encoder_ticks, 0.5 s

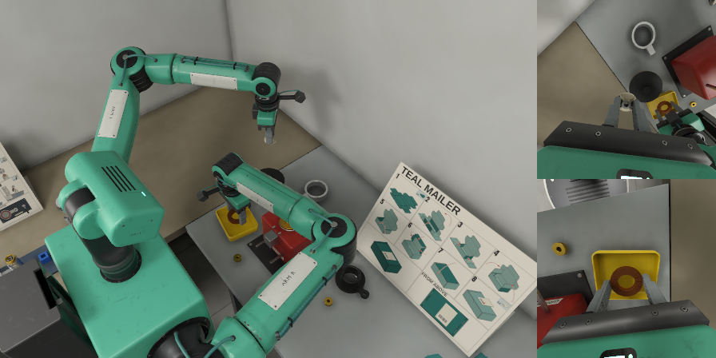R joints 89 -9 -96 92 -91 84 -79, 413 199 45, -1 0 -100, 0 100 0, 57. L joints 120 45 -112 98 110 -87 4, 598 259 220, 1 0 -100, -70 -71 -1, 22. Torso joints 590. Base. Camera 62 -536 1142, 36 55 -76, 80 -59 -5
3063,1946,958,3096,1014,3006,1147,57,3409,2561,778,3158,3297,1054,2088,22,590,0,0,2048

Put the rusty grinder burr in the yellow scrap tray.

3040,1941,928,3088,986,2985,1149,47,3409,2561,778,3157,3297,1054,2087,17,590,0,0,2048
